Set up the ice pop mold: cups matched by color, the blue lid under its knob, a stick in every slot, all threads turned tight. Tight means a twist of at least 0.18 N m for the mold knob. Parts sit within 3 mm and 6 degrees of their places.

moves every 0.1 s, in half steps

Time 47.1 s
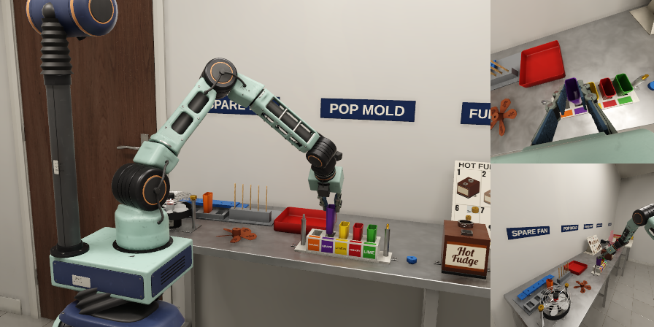C512 R570618632524574563593501464027e481514588

R502538499
R502546499
R500550500
R500540500
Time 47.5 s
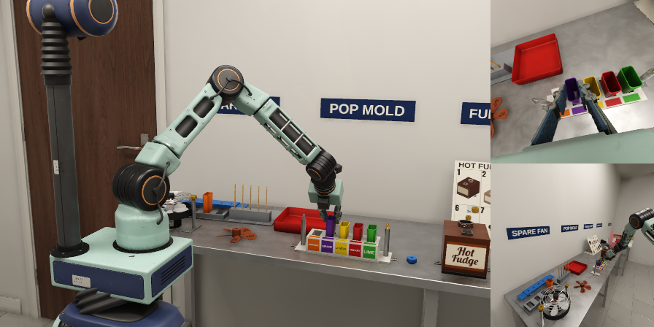C512 R570628632523574563593501464027e485519590

R499528498
R499514498
hold
hold
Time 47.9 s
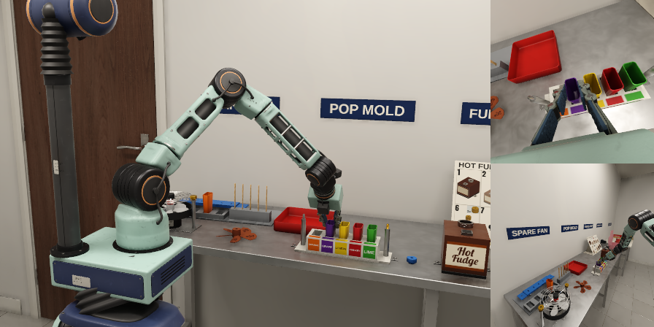C512 R570630632524574563593501464027e487520590

R500500500500500500504
hold
hold
hold
R501496502
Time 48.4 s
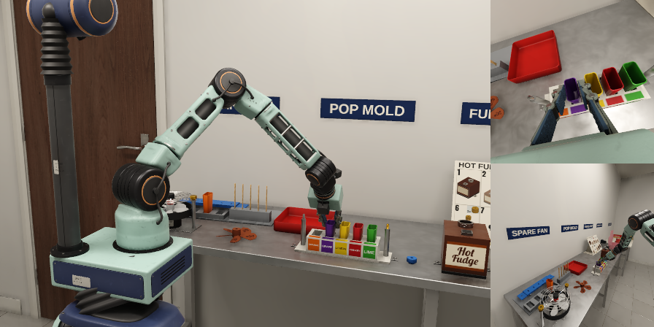C512 R570630632524574563593501464031e487520590

R500478503
R494460505
R474456522500498500500
R453458541500498500503
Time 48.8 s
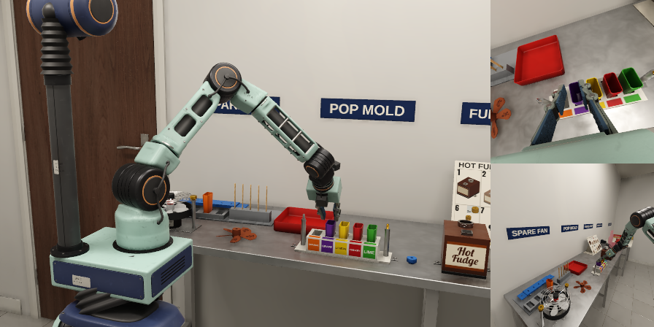C512 R568624634523574563594501465031e483516589

R437460556
R429462562500500500503
R424464565
R422468567498498501500
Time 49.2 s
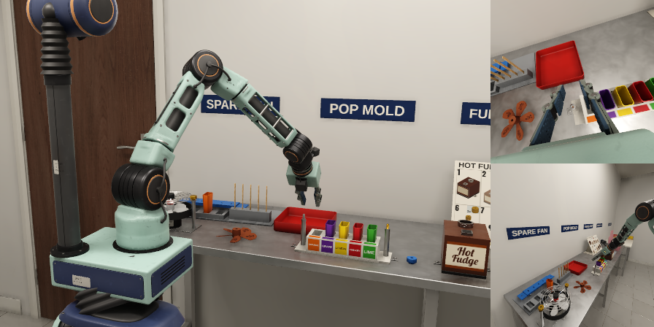C512 R552615648524574563594500465037e469507589

R421476565
R418482565500498500505e446480500
R416492564
R416500564500498500500
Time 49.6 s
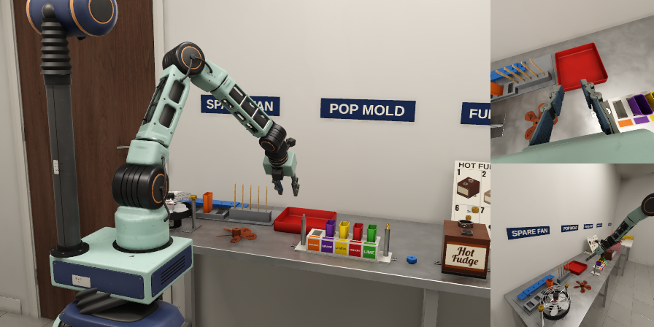C512 R537611660523574563594500466042e457503589

R412508562
R415510560500498500500
R412512559
R414510558
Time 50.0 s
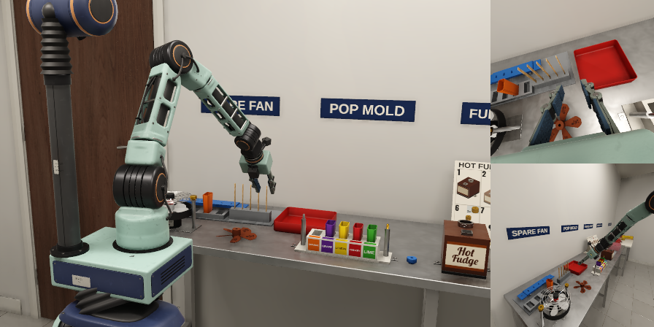C512 R515613675522574563594500467042e449502590

R412508559498498501500
R412506559
R413506564
R416508564500498500500
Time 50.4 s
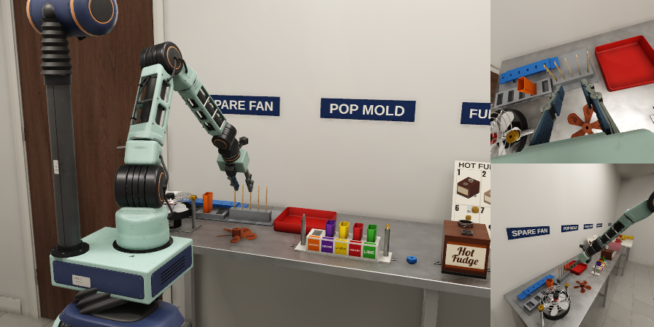C512 R498614687522575563595500468042e442502593

R417510566
R420514566
R421518568e467528536
R422520569501498502500e445536543
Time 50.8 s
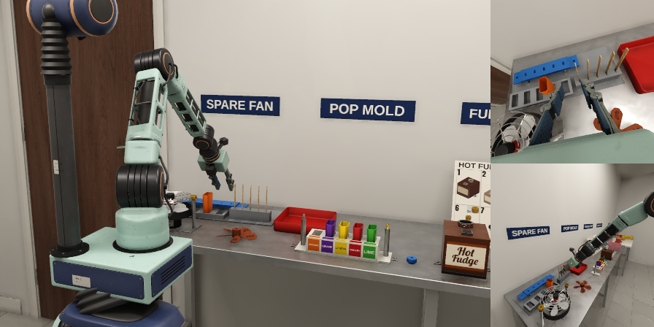C512 R478618703521575563595500468042e436507599

R423520568e427546546
R430520563500498500500e422550542
R450516547
R466512532
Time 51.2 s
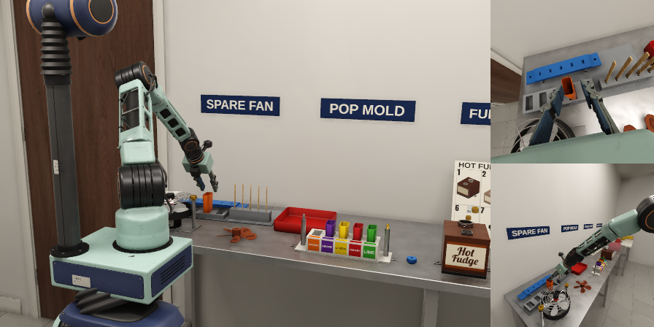C512 R463623716520575563595500470042e420517608

R485506516
hold
hold
hold
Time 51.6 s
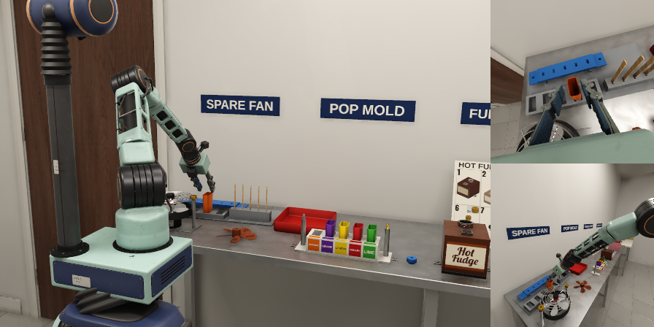C512 R461624718520575563595500470042e417519609

R507514512
R509528523
R506536518
R500530507
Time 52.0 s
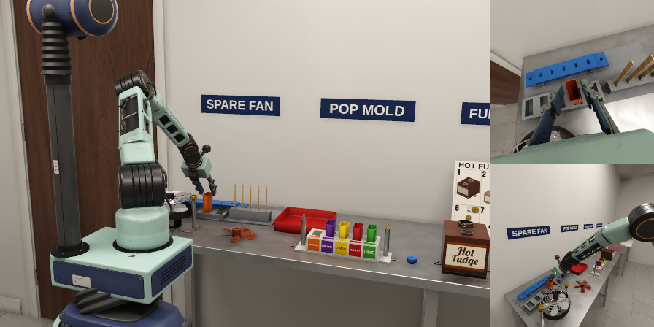C512 R463629721520575563595500470042e420523613

R501516502
R501506502
hold
hold
